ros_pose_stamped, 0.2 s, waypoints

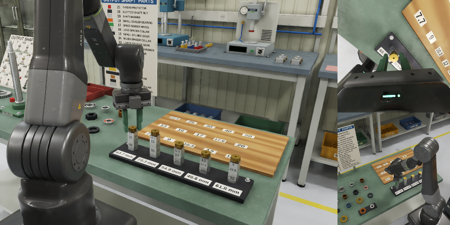R 419 73 83, 0 0 -100, 80 -61 0, 32. Base. Camera -263 -441 468, 81 45 -37, 50 -87 2
pose: {position: {x: 0.4188, y: 0.0730, z: 0.0828}, orientation: {x: -0.896, y: -0.444, z: 0.000, w: 0.001}}
gripper: {position: 0.0324}
base: {forward: 0.0000, left: 0.0000, turn_left: 0.000}

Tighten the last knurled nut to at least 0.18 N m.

pose: {position: {x: 0.4188, y: 0.0721, z: 0.0836}, orientation: {x: -0.756, y: -0.654, z: 0.001, w: 0.001}}
base: {forward: 0.0000, left: 0.0001, turn_left: 0.000}
